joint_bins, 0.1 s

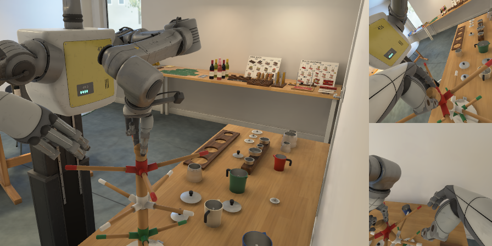R joints -20 80 30 111 -70 56 -155, 465 -401 492, 5 64 -77, 100 -9 -1, 58, tips 13 14 134, 26 88 136, 7 88 135, -11 43 71. L joints 105 2 -81 73 129 -107 -131, 462 -165 394, 0 -1 -100, 72 -69 0, 28, tips 15 -27 134, 27 -69 135, 6 -73 135, -11 -47 60. Torso joints 903. Base. Camera 905 -744 727, -45 83 -34, 87 48 2

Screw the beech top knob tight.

128 128 127 128 127 127 128 144 128 128 128 128 128 128 128 128 128 128 128 128 132 127 124 134 122 128 109 32 128 128 127 128 128 128 128 128 128 128 128 128 129 128 128 128
